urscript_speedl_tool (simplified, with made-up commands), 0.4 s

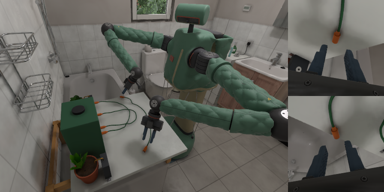R -141 639 958, -49 86 12, -25 -1 -97, 34. L 41 641 489, -22 86 -45, 90 0 -44, 34. Base. Camera 1511, 2 58 81, 100 -3 0

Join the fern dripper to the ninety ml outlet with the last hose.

right: speedl(in_tool([-0.005, 0.000, 0.047, 0.00, 0.00, 0.00]), a=5)
right: rq_move(175)
left: speedl(in_tool([-0.005, -0.001, 0.045, 0.00, 0.00, 0.00]), a=5)
left: rq_move(176)
set_base([0.000, 0.000, 0.000])
